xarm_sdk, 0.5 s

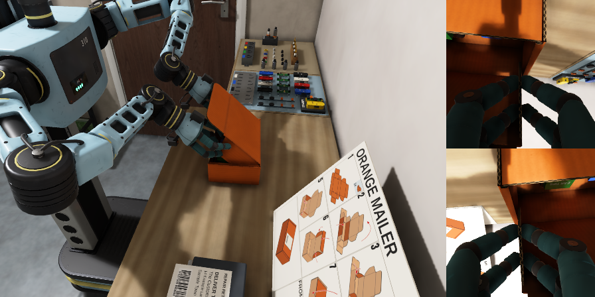R 526 -112 126, 81 3 -59, 1 100 7, 0, tips 19 -7 130, 19 6 130, -19 8 130, -19 -5 130. L 515 87 124, 80 6 -59, -12 99 -6, 0, tips 19 6 131, 19 -7 131, -19 -7 130, -19 7 131. Base. Camera 608 -689 634, -10 74 -66, 99 14 0
right.set_servo_cartesian([526.2, -111.6, 125.8, 173.6, 53.8, 174.4])
right.set_gripper_position(0)
right.move_thumb(18.5, -7.1, 130.0)
right.move_index(18.6, 6.1, 130.0)
right.move_middle(-18.6, 7.7, 130.1)
right.move_ring(-18.6, -5.4, 130.5)
left.set_servo_cartesian([515.4, 87.3, 123.6, -174.7, 53.3, -169.1])
left.set_gripper_position(0)
left.move_thumb(18.6, 5.7, 131.0)
left.move_index(18.6, -7.3, 131.0)
left.move_middle(-18.6, -6.8, 130.0)
left.move_ring(-18.6, 6.5, 130.5)
base.move(0.0, 0.0, 0.0)

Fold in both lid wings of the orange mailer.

right.set_servo_cartesian([542.0, -122.3, 105.7, 178.2, 64.0, 181.8])
right.move_thumb(18.5, 8.0, 122.2)
right.move_index(18.6, -13.2, 119.2)
right.move_middle(-18.6, -14.1, 117.2)
right.move_ring(-18.6, 15.5, 118.5)
left.set_servo_cartesian([527.9, 78.7, 105.3, -178.4, 64.0, -174.1])
left.set_gripper_position(1)
left.move_thumb(18.5, -10.7, 122.5)
left.move_index(18.6, 16.2, 118.1)
left.move_middle(-18.6, 12.9, 118.2)
left.move_ring(-18.6, -15.7, 117.4)
base.move(-0.1, 0.0, 0.0)
